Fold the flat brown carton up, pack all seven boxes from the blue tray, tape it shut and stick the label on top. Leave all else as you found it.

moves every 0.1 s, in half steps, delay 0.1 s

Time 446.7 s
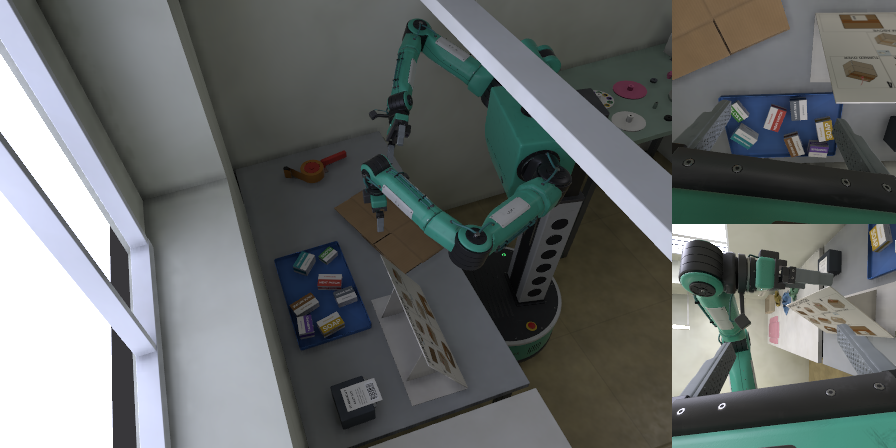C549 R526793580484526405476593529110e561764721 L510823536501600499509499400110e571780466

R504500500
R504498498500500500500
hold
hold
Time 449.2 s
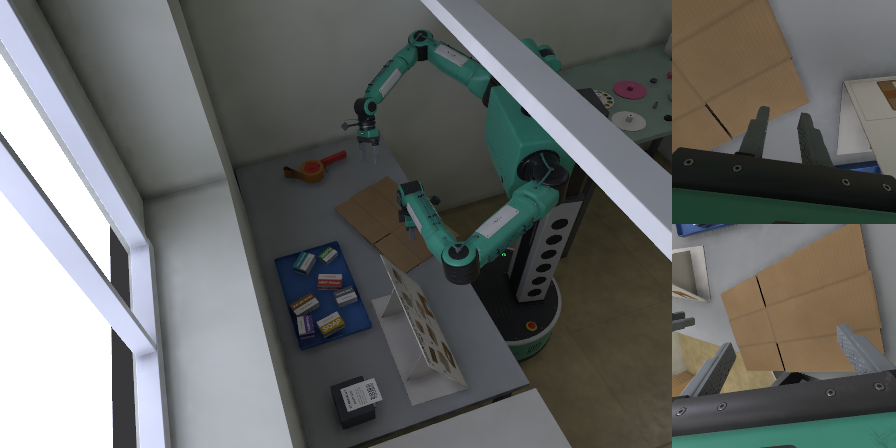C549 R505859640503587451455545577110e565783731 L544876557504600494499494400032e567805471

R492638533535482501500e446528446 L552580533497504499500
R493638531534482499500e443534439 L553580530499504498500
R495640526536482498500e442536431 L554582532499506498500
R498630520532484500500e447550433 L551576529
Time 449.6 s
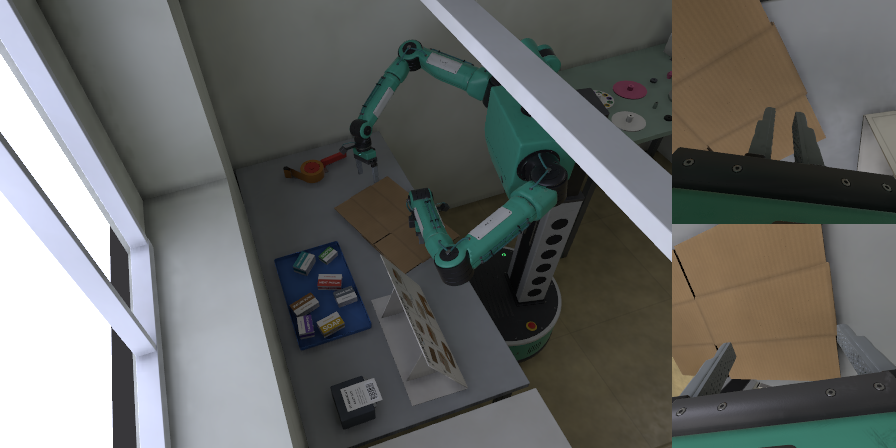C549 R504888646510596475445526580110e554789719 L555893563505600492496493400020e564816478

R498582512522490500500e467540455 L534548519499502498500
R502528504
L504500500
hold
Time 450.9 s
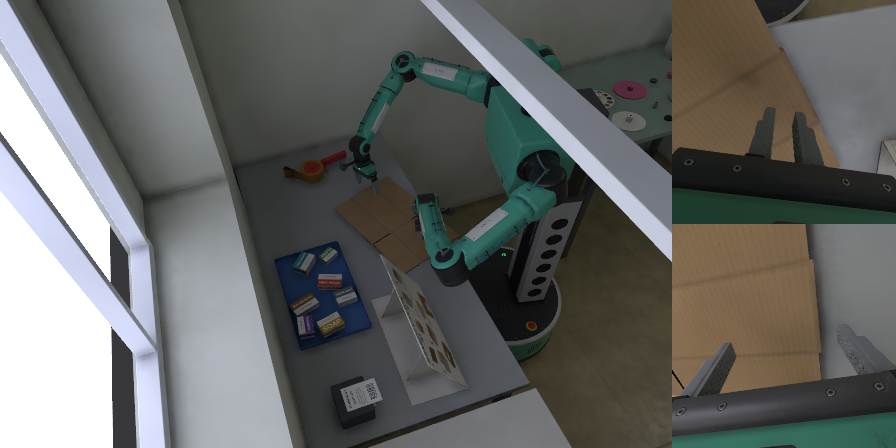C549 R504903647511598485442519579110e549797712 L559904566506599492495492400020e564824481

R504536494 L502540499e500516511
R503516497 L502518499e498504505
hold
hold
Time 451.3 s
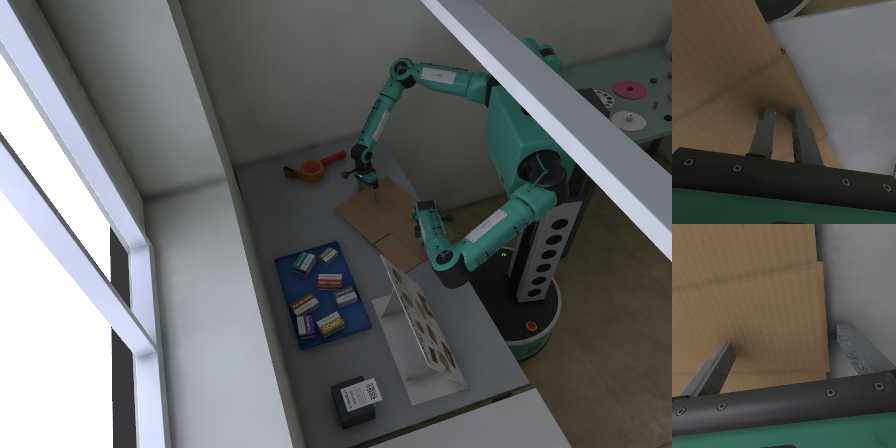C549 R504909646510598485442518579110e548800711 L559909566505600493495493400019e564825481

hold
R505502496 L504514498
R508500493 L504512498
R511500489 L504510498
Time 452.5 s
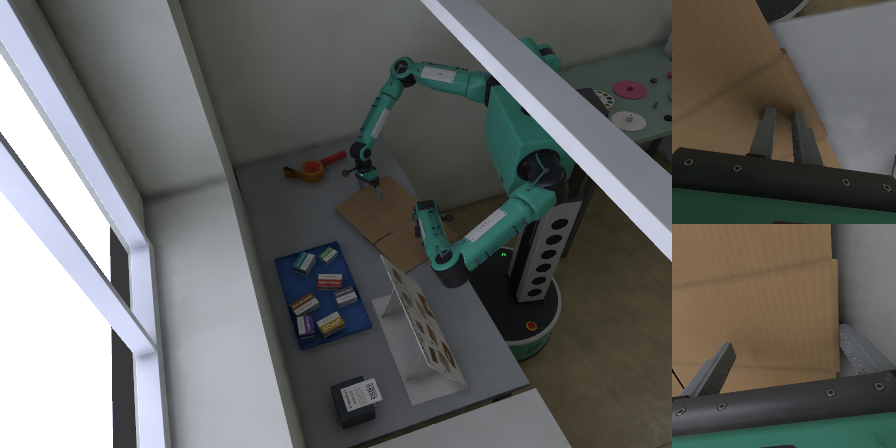C549 R506903644519595474444532577110e551801715 L559908565506599492495492400018e564824481

R505434491456500466500
R505430491451498464500
R505430491448498463500e508538503
R508440488452500466500 L498506505
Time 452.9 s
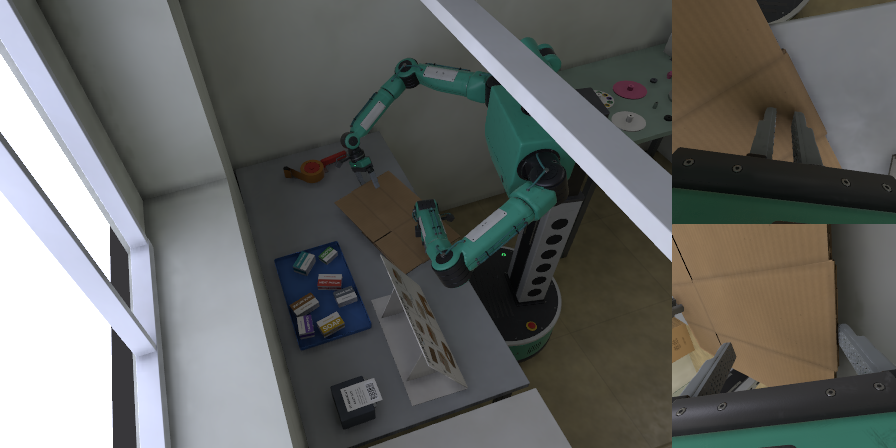C549 R506890644538577449455564562110e555807719 L560907565506599491495492400017e564824481

R508452484456500466500
R514470477463498474500e506558487
R520488470473498481500e507562486 L497510503
R526504463481500486500e511558489 L499510503
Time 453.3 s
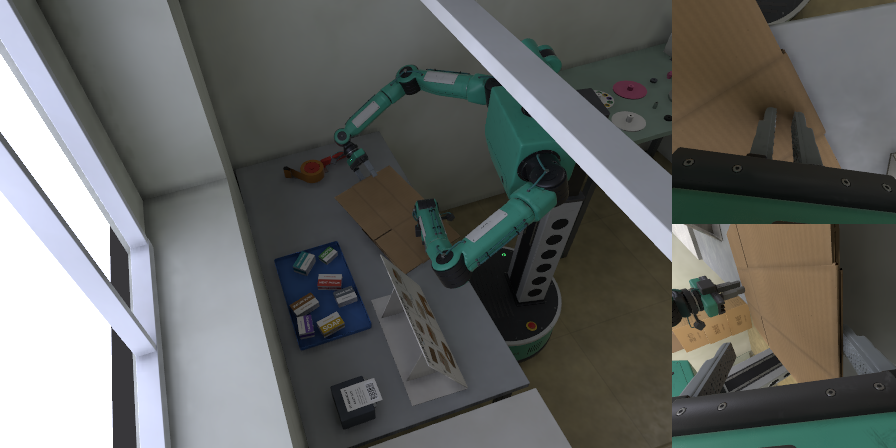C549 R507883642550552431469585542110e556817717 L560907565506599492495492400018e564823481

R528510463487500490473e509550490 L499508503
R521506472488500492500e507542491 L501500502
R511498485491500493460e504532490 L502490499
R504494494491500495474e503526490 L502482499
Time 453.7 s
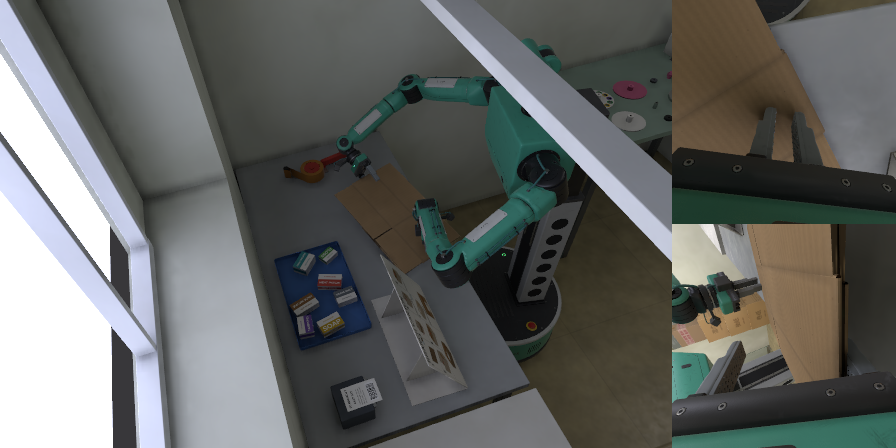C549 R511885637553542427475591534073e558825716 L560906565506599492495492400019e564823481

R504494498491500495468 L504474498
R502494499491500495500e502524488 L506472498
R504494498493500494471 L505470496
R504496498493500494500 L503472497
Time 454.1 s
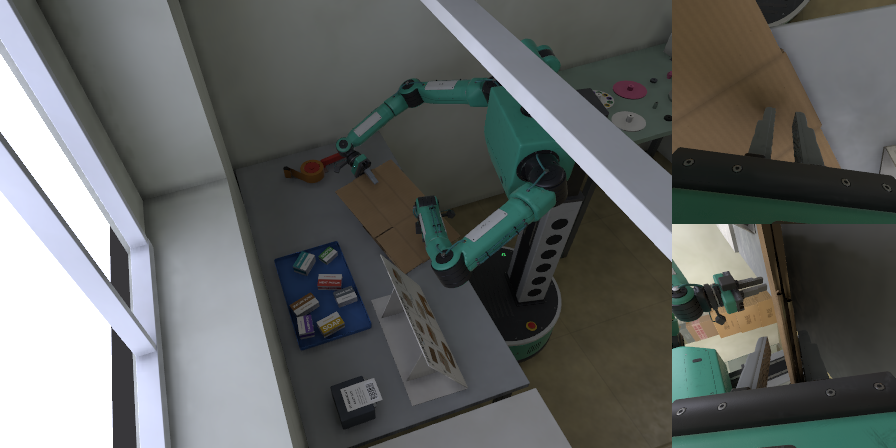C549 R511884636555536425478593529020e559829715 L560901565506600492495492400020e564820479

R502498499493500494500 L505472496
L505474496
R502498499501500502500 L505476496
R502498499501500502497 L503484497
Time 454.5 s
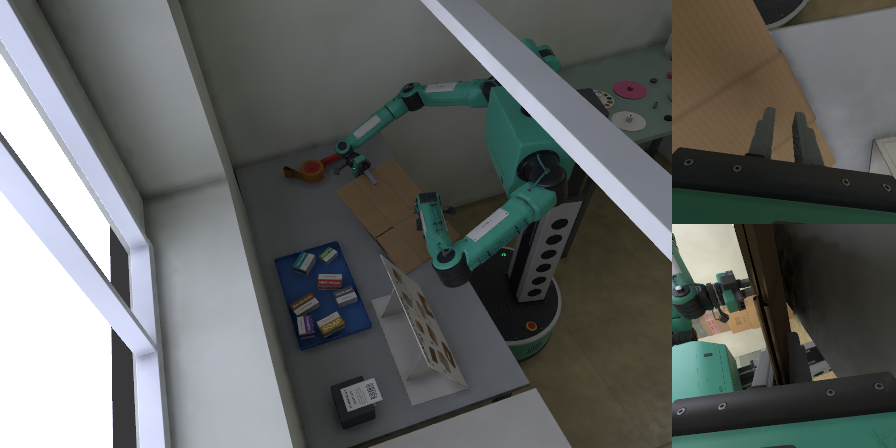C549 R511884636556530423482595524009e559831714 L560896564506600492495492400020e564818478

R502498499
hold
hold
hold
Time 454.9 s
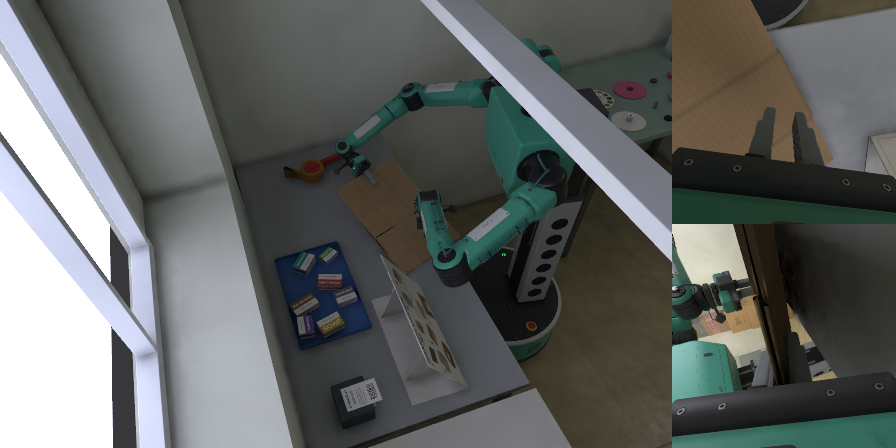C549 R511884636556530423482595524009e559831714 L560895564506600492495492400020e564817478

hold
R504498498 L504498500
hold
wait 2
L533486459
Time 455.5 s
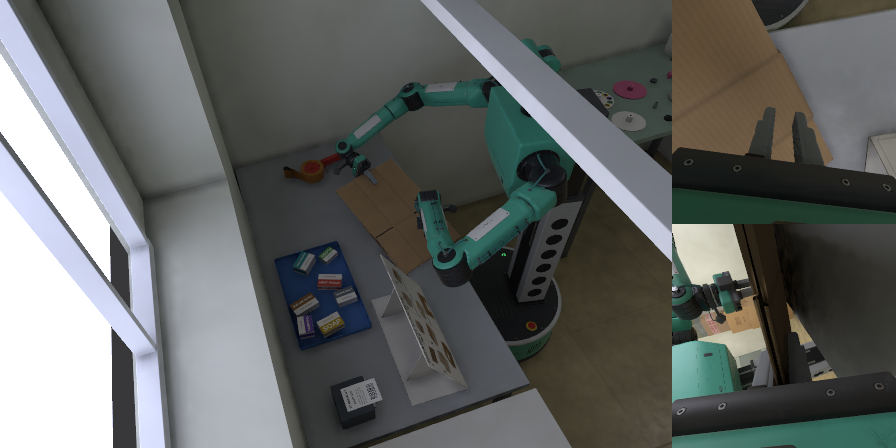C549 R512884636556530423482595524009e559831714 L561894564506600492495492400020e564817478

L564470418e556468421
L580462394
R506492498500500500500 L575458403501500497500
R509468501488500492500e510522498 L550438443513492484500
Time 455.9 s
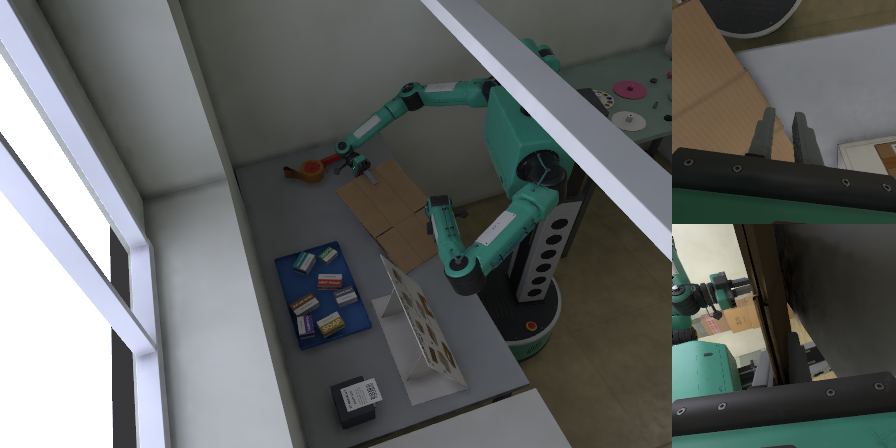C549 R512884636556530423482595524009e559831714 L572889548506600492495493400020e579811460

R512440504475500480500e517532500 L523412487528482467508
R514428507472502473500e520534501 L505396511535476460500
R513432510476502469500e520532501 L500392515537474457514
R509450516494506464500e522530506 L497392514537474459500
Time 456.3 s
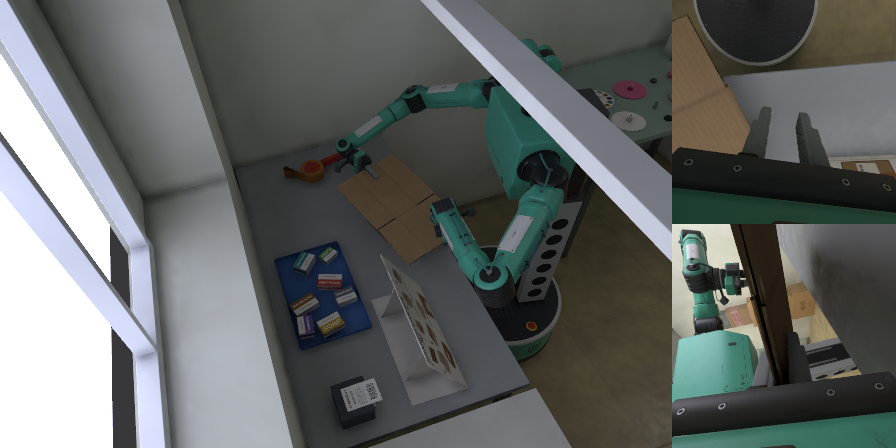C549 R514873637558509419496600509009e563837715 L577871545527595513508511401037e591802449

R503468523511510459500e526526511 L494392513538472461511
R497480529523512456500e527522513 L490390513539468463500
R495486530526512453500e525516514 L483390516540466465512
R495490530527512450500e520514513 L474392515538466465500
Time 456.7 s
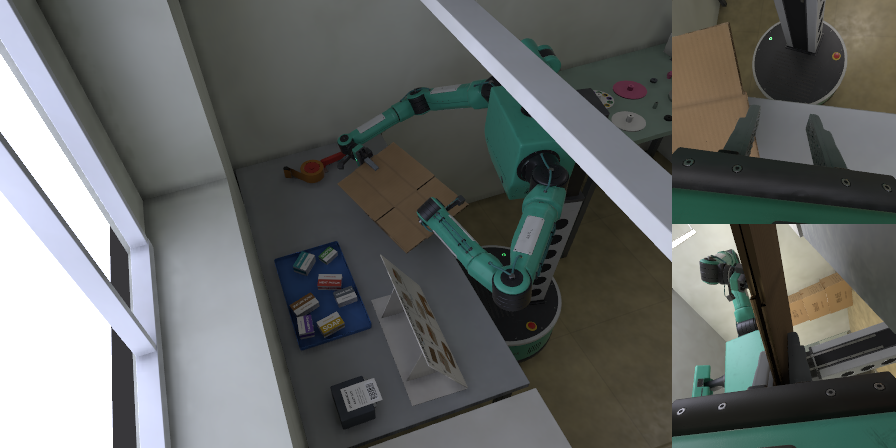C549 R514867642553500416526595516009e569841719 L575849547545578543534530411060e601799443

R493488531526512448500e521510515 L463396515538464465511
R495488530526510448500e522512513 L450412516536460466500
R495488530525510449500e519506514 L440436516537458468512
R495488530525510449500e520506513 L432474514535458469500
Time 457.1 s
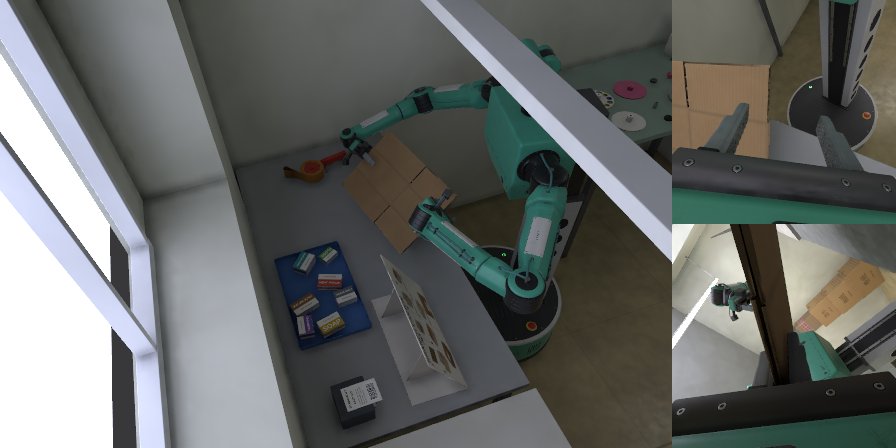C549 R512865648546498411560574529009e574842723 L567830550545552572563538433083e606800441

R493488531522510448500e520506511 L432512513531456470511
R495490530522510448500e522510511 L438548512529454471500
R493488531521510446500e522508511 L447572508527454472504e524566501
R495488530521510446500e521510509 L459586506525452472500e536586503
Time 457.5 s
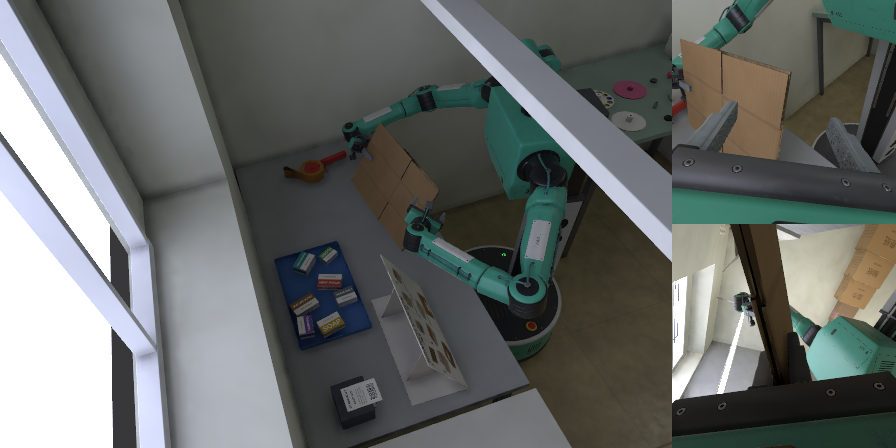C549 R511863655538498407585541533009e579843727 L553835553528526592588533464100e609809441

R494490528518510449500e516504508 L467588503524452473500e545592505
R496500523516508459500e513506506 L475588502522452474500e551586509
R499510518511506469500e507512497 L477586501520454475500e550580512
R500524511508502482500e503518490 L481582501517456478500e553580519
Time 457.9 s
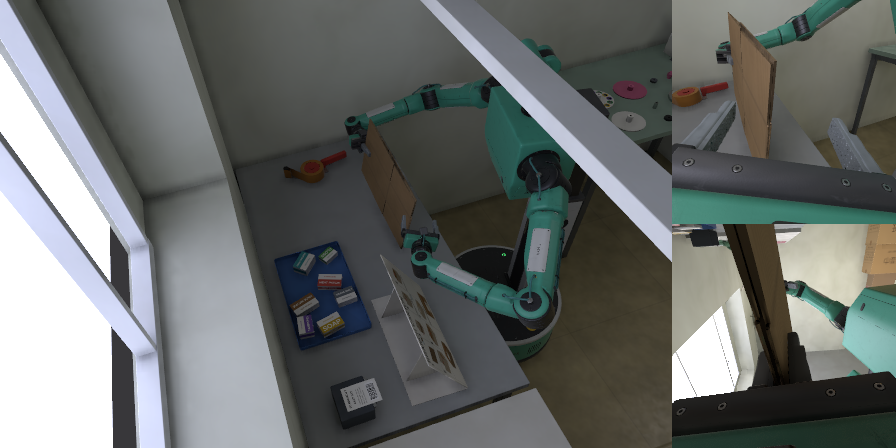C549 R509862660530497405595507530009e582845728 L547853554499507600599517500100e619827442

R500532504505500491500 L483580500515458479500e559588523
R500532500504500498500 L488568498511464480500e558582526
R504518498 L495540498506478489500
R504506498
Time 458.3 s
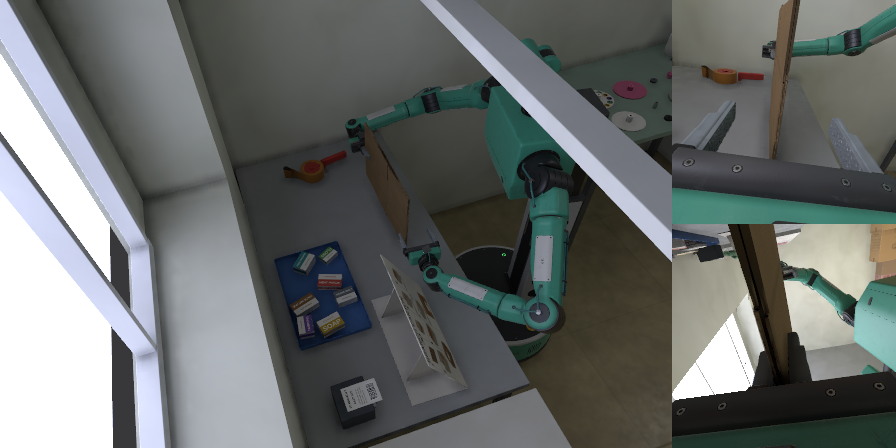C549 R509869661529497404596500529009e582847726 L543868554472500596596501528100e630841446

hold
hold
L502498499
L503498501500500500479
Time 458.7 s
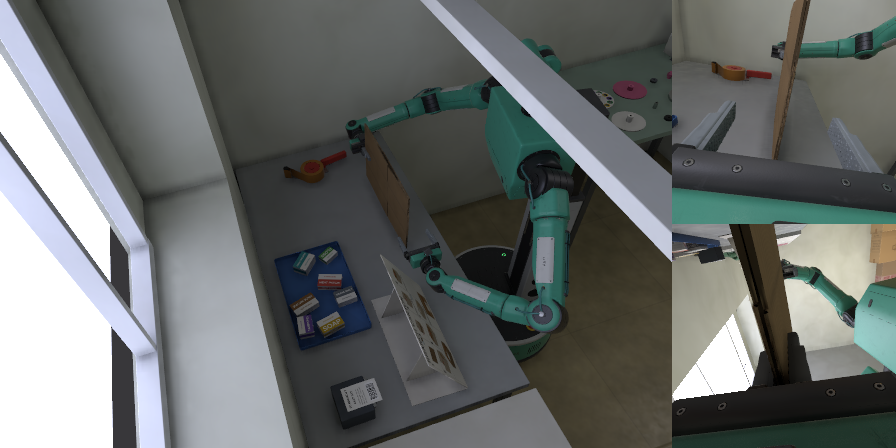C549 R509869661529497404596500529009e582847726 L543869554471500596596501529100e630841446

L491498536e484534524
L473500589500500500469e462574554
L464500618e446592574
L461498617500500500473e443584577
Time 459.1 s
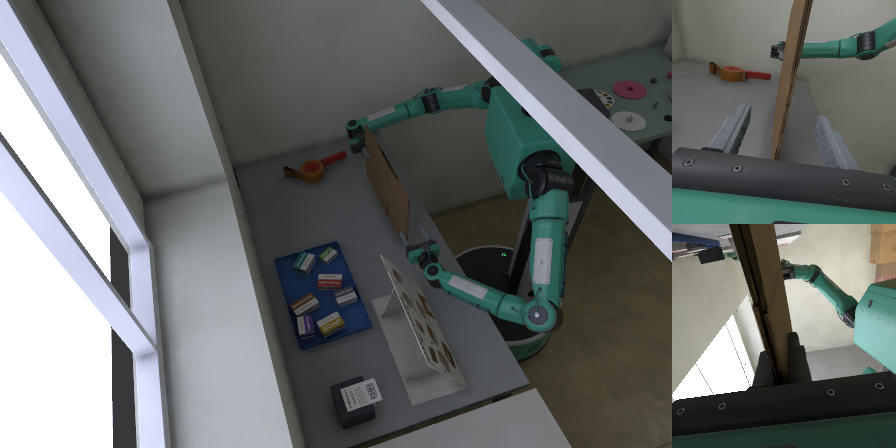C549 R509869661529498404596501529009e582847726 L539869566471500596596500529059e624853455

L468498602e444560568
R503496501503500501521 L476498583e444534553
L485498554e459514532
R504500498504500500500 L493498526e476506516
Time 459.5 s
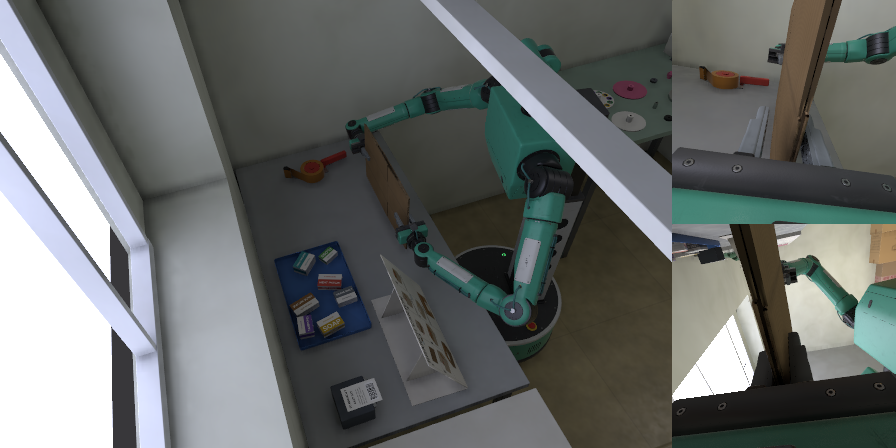C549 R509869661529498404596500529030e582847726 L533869586471500596596500529032e614862467

R506498489 L499498509e490502506
R508494477503500501514 L500498506500500500512e491502504
R508494477 L500498506e491502506
R507496484500500500526 L498498505500500500527e491502506
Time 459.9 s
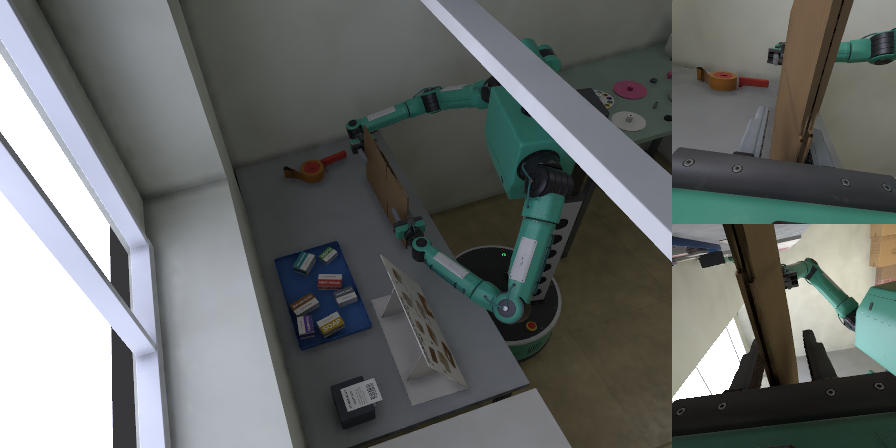C549 R510869659529500404596500529044e583847727 L532869589471500596596500529045e612863468

R506498489 L499498507e491502506
R507498486500500500531 L500498511500500500531e490502508
R510498481 L500498515e487502510
R510498477498498501519 L498498520500500500519e484504513
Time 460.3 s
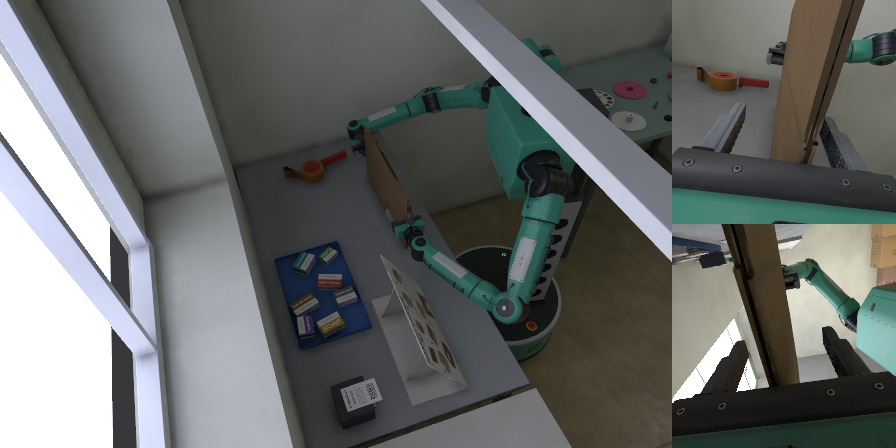C549 R510869658529500404596500529096e583847727 L532869589471500596596500529097e612862468

R512498471 L496498523e480506515
R511498474 L496500521e480504515
R509498479 L497500519e483502511
R510498481 L498498516e485502510
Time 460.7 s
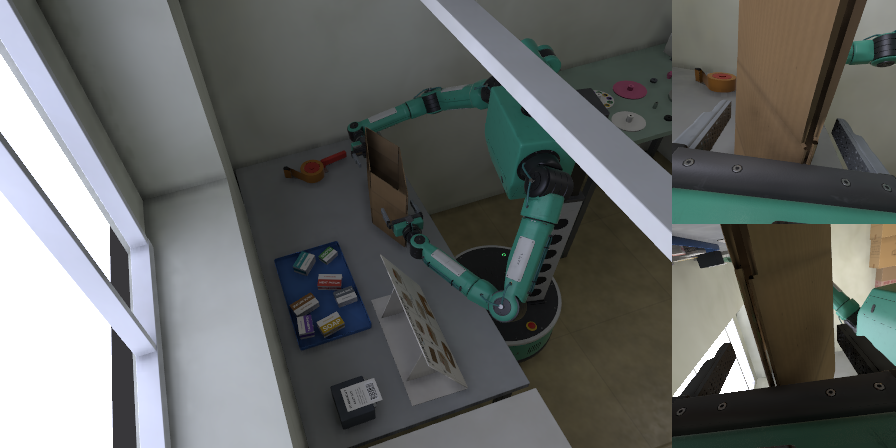C549 R511869655530500404596500530110e583848727 L531869593471500596596500529110e609863470

R507498484 L498498512e489502509
Le493500505
hold
R502498495500502500500
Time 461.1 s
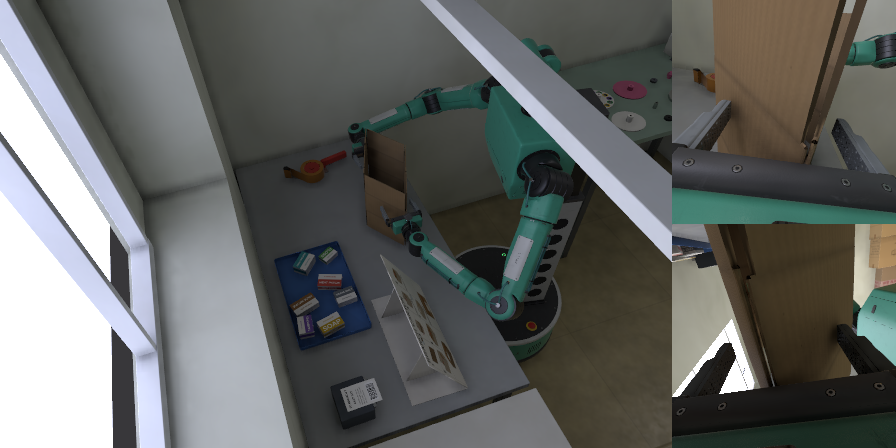C549 R512869653530500405595500530110e583848726 L530868594471500596596500529110e608864471

hold
R503498497
R497492519 L509494479
R486482551504502500500 L519484447496500500500
R478462574510502503500 L526466425490500497500
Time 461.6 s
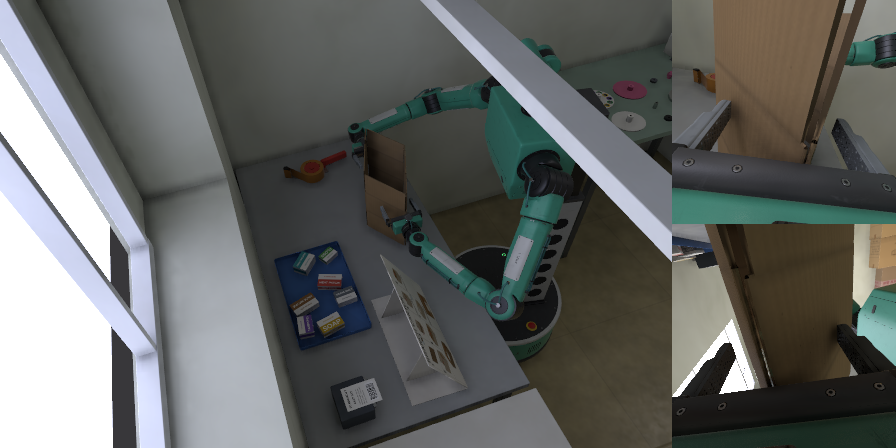C549 R511868655530500404596500530110e583846727 L531868592471500596596500529110e611861468

R476442579515500505500 L529444421488500496500e511408416
R479426571520500507500 L526424427483500496500
R482412563526500511500 L523408430477502496500
R490414545529500512500 L522404448474510506500
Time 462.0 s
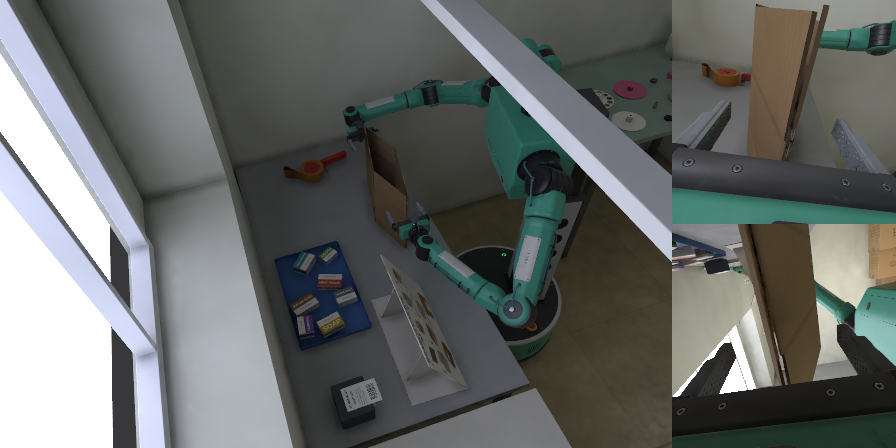C549 R506855671529513405596500529110e582835734 L536856576471512595596501529110e611838450

R497420529529500514500 L517408467474520521500
R503432512530498516500 L510418487472532537500
R506442500531498518489 L505424502472542548490
R509452490531498518500 L501430513472548554500
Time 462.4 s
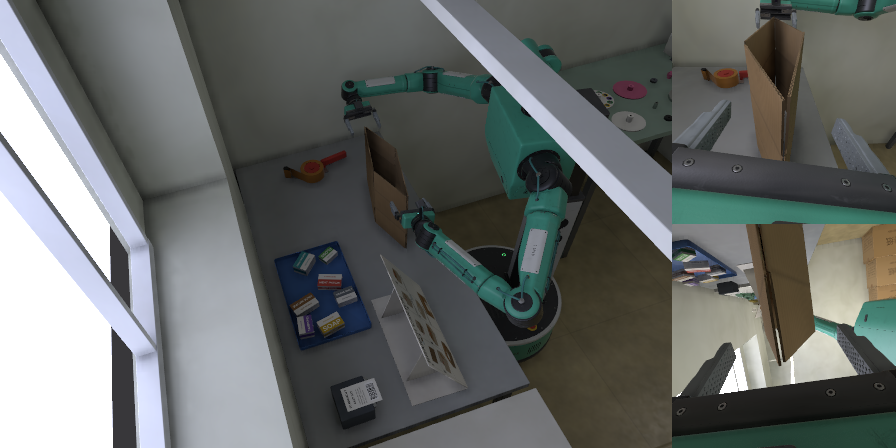C549 R505840676527536411595503530110e582825739 L539838570483526595597523511110e606823446

R514456486531498518487 L500432517475548555491
R517458482530496516500 L497434519474548554500
R519458477530496516493e491464506 L494436522474548554492e418468538
R522460474531496518500 L489440526474550554500
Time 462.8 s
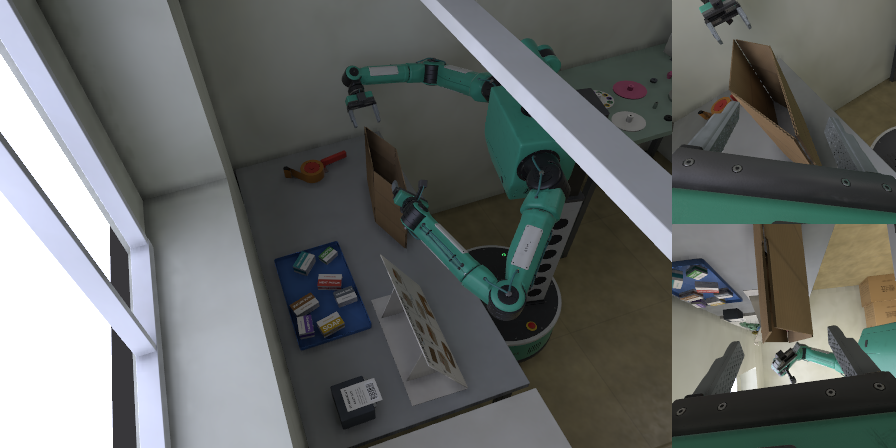C549 R507831673524557422594507534084e582817741 L538824573503541591577557472085e591819452

R523466471531496518493 L488444529474550552493
R524470469532494515500 L484448535473552550500
R525474466532494515492 L479456539473552550492
R526478463532494515500 L474466543472552548500
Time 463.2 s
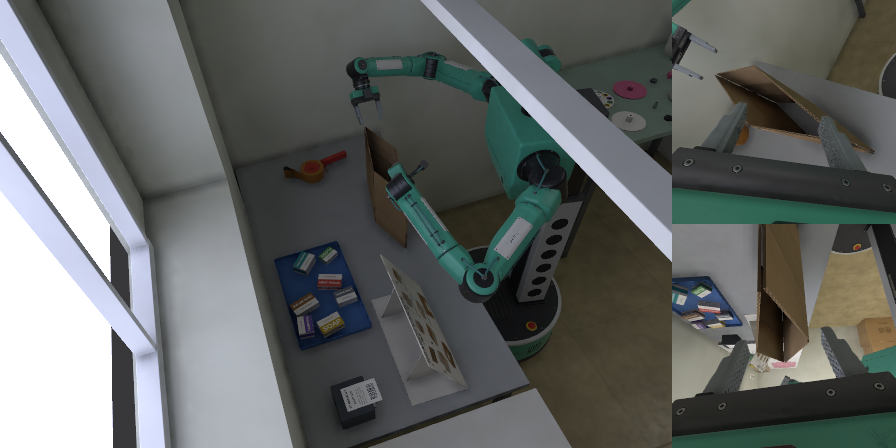C549 R511824667519576438592509539069e579811741 L534813580516560578536570439070e572810465

R528482463532494515500 L471474546471552546500
R530486462532494515500 L468488548471552544500e427438590
R529492460532494515500 L466502548470554542490
R529498460531494513500 L465518547467556541500
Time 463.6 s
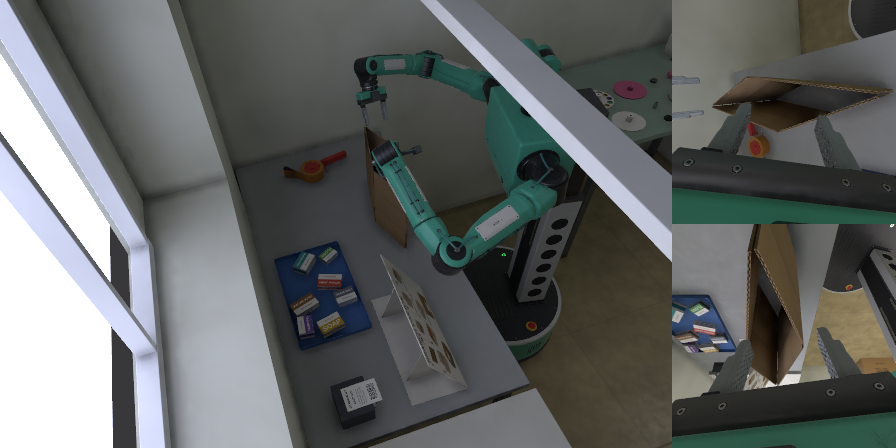C549 R517821659512590458589509545069e573808737 L527810590519580557486560421061e557798484

R529506460531494513491 L468534543465556540500
R528512463531494513500e461482468 L469546536461556537500
R526518463531492513500e465472473 L475554528460554534500
R525524466533492512500e465466473 L479562517459556532500
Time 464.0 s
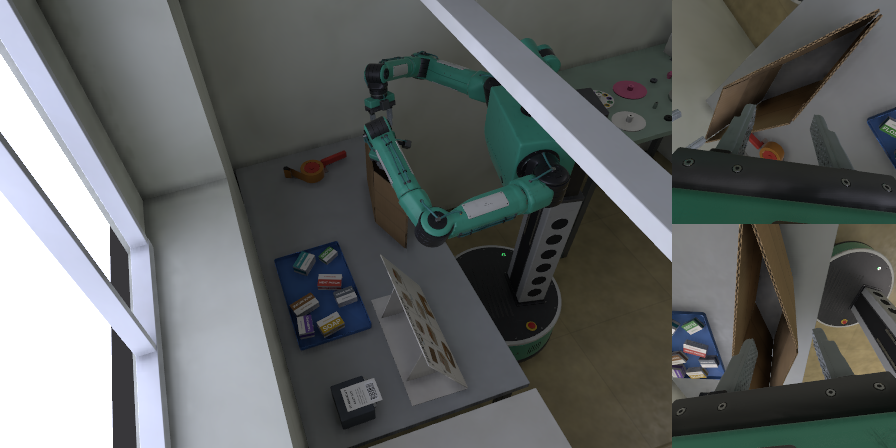C549 R522823651506598480586505551060e566804732 L520817599513595527441529425060e549790503

R524530469532492511500e462468466 L482566509457554528500
R517522478523496508500e475478476 L489548505467538520500
R508508488510498504500 L496520502485518510500
L501500497497504503500
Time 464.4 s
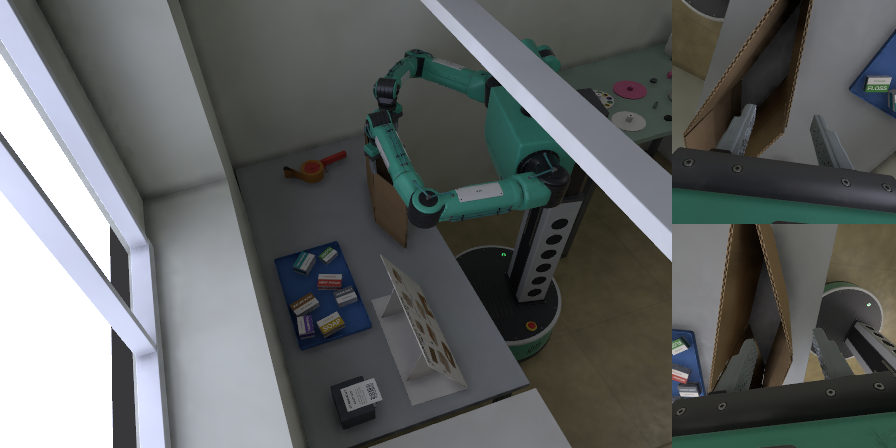C549 R525828646500600500584501555060e561799727 L517828601500600500417500445060e546786513

hold
hold
R502498499
hold
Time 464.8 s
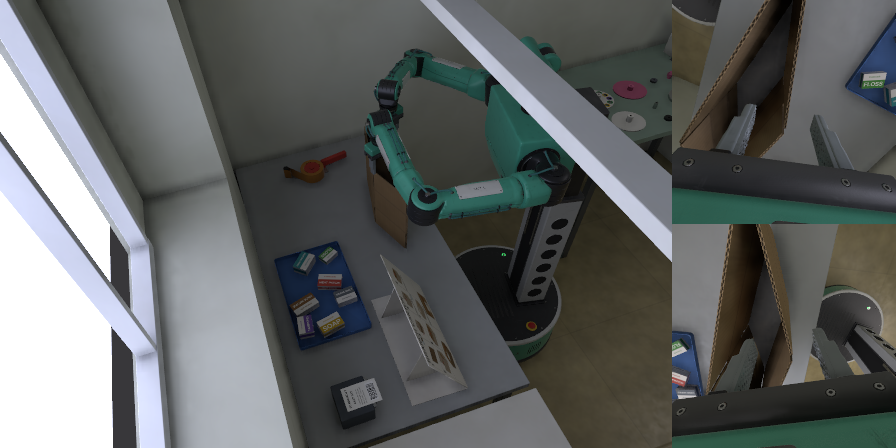C549 R525829646500600500583501555060e561799728 L517829601500600500416500445060e546786513

hold
hold
R507512495500494500500e500496500 L500514494500494500500
R509530494500488500500e503494503 L498532490500488500500
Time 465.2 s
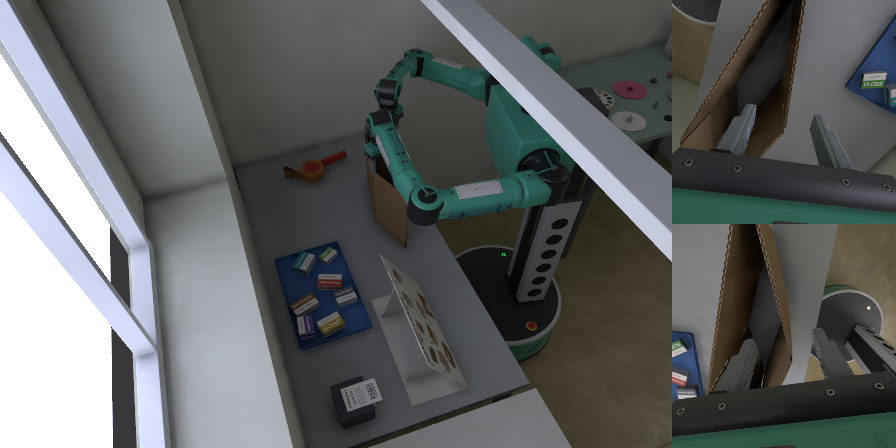C549 R526830646500600499583501556060e561799728 L517829601500600500417500444060e546787513

R507550495e507502508 L499552492500490500500
R503560497500496500500 L500562496
R504568498 L504568498
R502566499 L502566499
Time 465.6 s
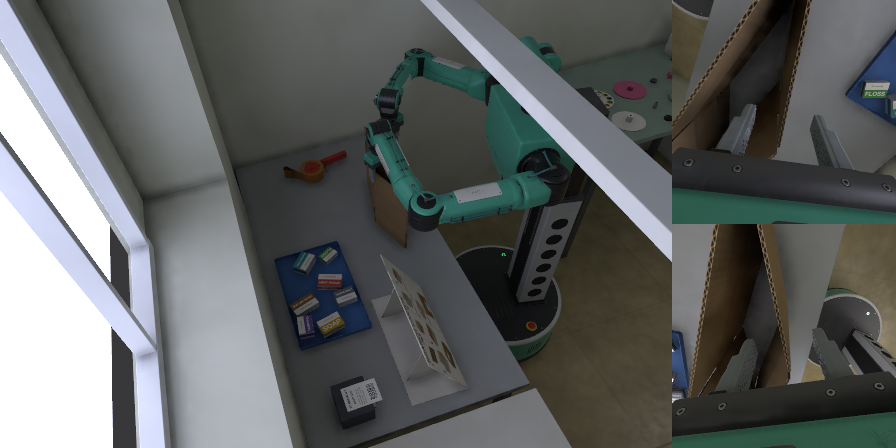C549 R526842646500600500580500560060e563801729 L516842600500600500420500440060e546794512

R501562497 L502564499
R501556497 L503558497
R503536497 L503536497
R504512498
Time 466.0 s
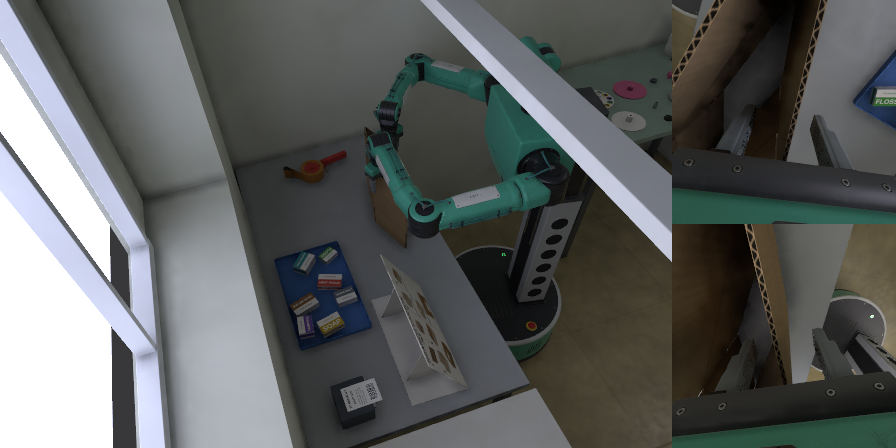C549 R526854646500600500580500560060e564806729 L516854600500600500420500440060e547800511

hold
R504496498500500500468 L504498498500500500469
R502498499
hold
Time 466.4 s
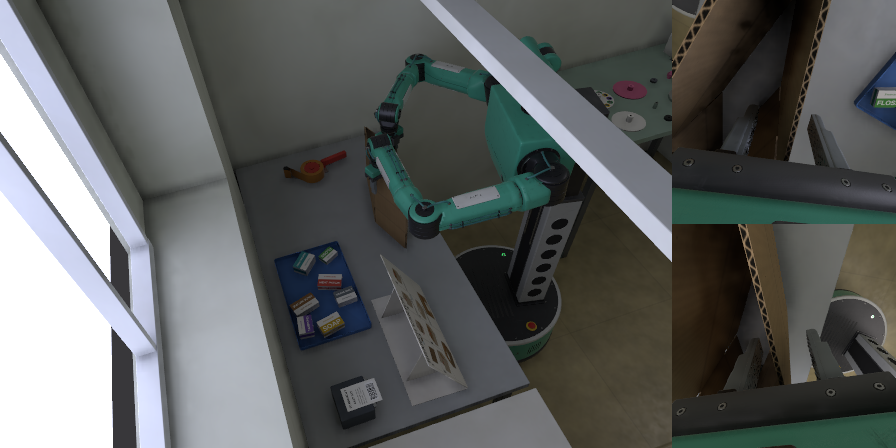C549 R526854646500600500580500560028e564806730 L516854600500600500420500440032e547800511

hold
R504498498500500500472 L502498499500500500471
hold
R504498498
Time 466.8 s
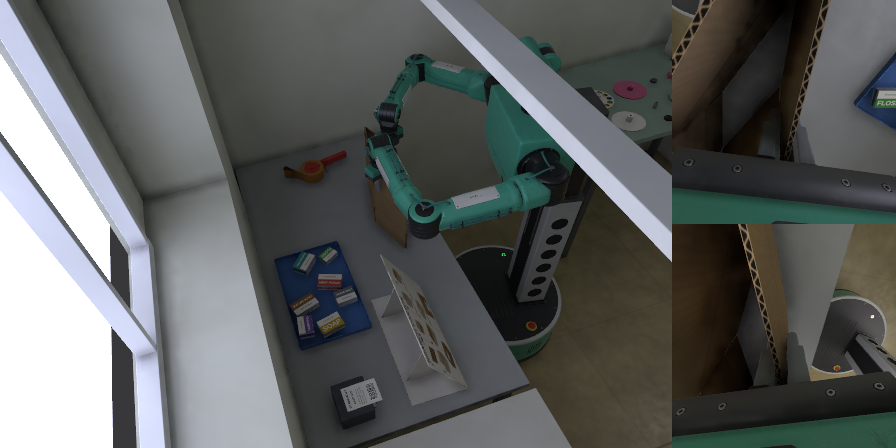C549 R526854646500600500580500560003e564806730 L516854600500600500420500440003e547800512

hold
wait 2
R505494502500494500500 L497492497501492502500
R507488508500484500500 L490488497501484502500
R510486520500472500500 L481486497500472500500
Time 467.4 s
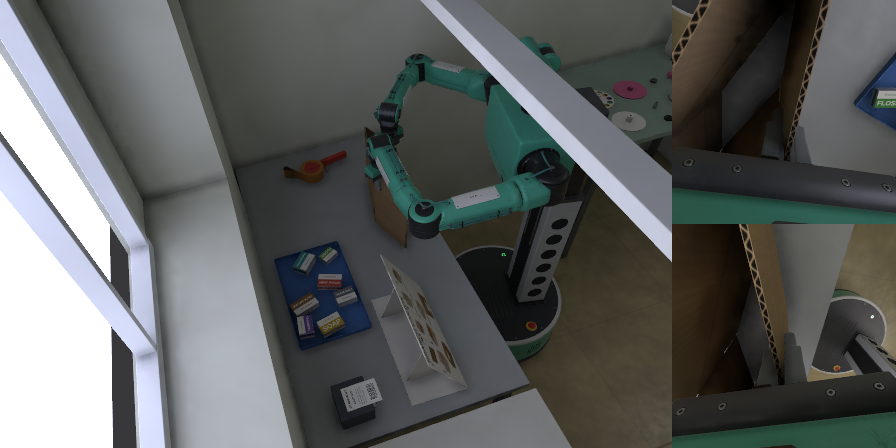C549 R527853646500600500578500562003e565806731 L515853600500600499422500438003e547800512

R511490528500460500500 L473490498500458500500e497490510
R511494539502448499500 L466494496500446500500
R512498545502440499500 L461496494501440502500
R511498547502438499500e537486532 L465498493501438502500
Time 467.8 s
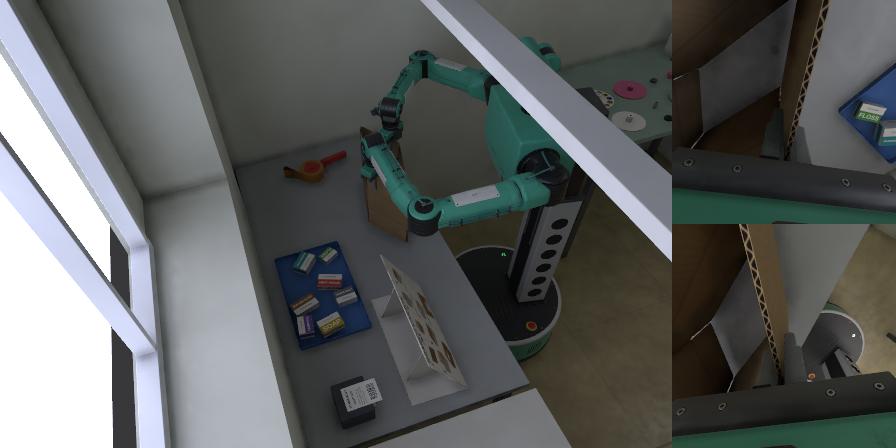C549 R528852653500600499555501584003e572805736 L509852600500600500445500416003e546799514

R507498549502436499500e535482529 L467498492500436500500
R503496550502436499500e534486525 L470498490500436500500
R501498549502436499500 L472498490500436500500
R497498551502436499500 L477498490500436500500
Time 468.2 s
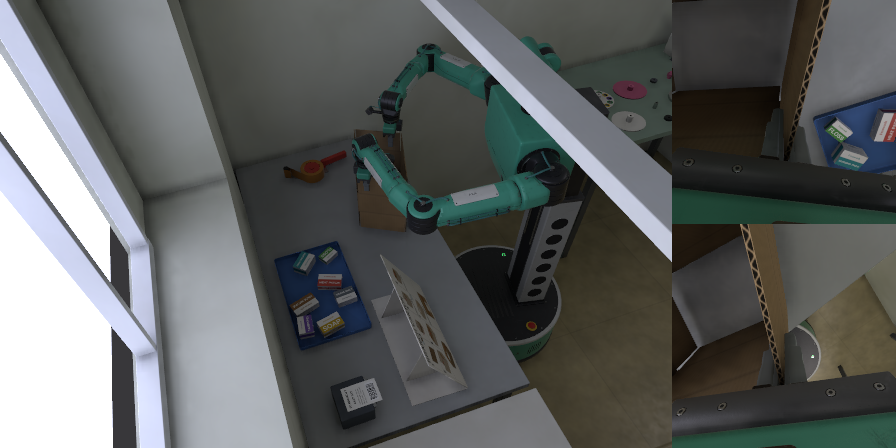C549 R529852664500600499513501599003e580802743 L502852599500600500487500401003e546800516

R492498551502436499500 L479496491500434500500
R490498549503436501500 L484496492498436501500e499498509
R486498546501436502500 L488496492498436501500e500498506
R484496545500436500500 L491496495500436500500e497498510
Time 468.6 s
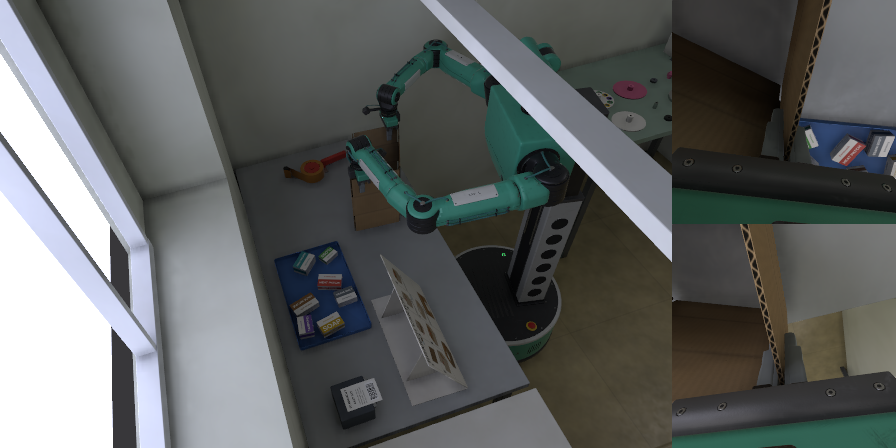C549 R527852675500600499467500594003e587800747 L497852597500600500532500405003e546800517

R482496542502440499500 L494498496500438500500e500504506
R488496524503462501500 L497498497500460500500
R498496505501488502500 L500496500501488502500
R510498487500524500500 L497500508501524502500
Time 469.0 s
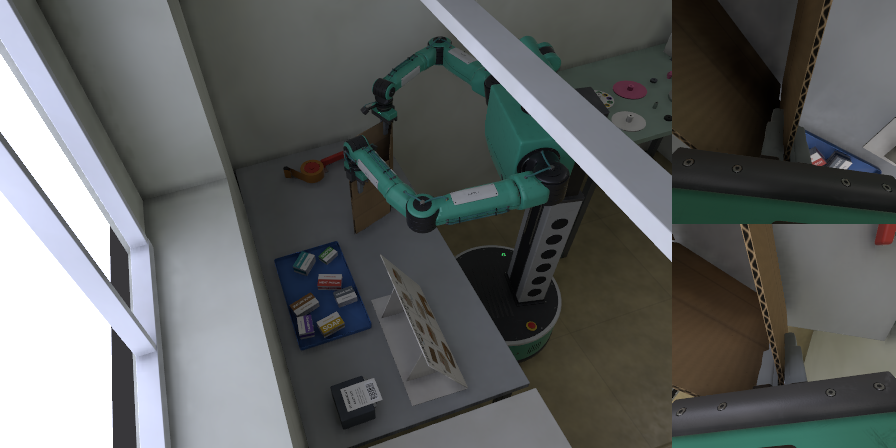C549 R524852682500600500438500578003e590799748 L496852597500600499562499422003e546800517

R516496476500550500500 L490498519501550502500
R518498469500568500500 L486498529500568500500
R516498465500574500500 L488498533501574502500e492490544
R512496465497570499500 L493498531501570502500
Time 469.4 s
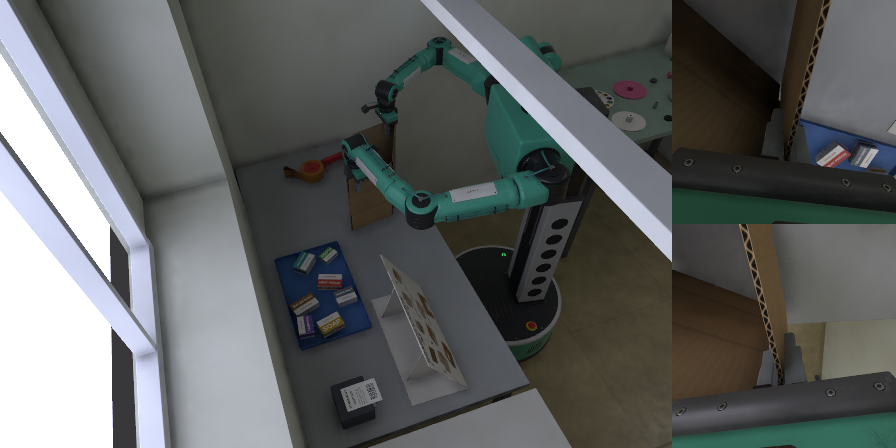C549 R526852678499600501471499596003e587800747 L493852602500600499529499404003e545799524

R508496467497562499500 L498498527503562501500
R503504475497544499500 L501504519503544501500
R503514486500524500540e489498494 L503512512501526502540
R503510492500510500540e495498498 L502510504501510502540
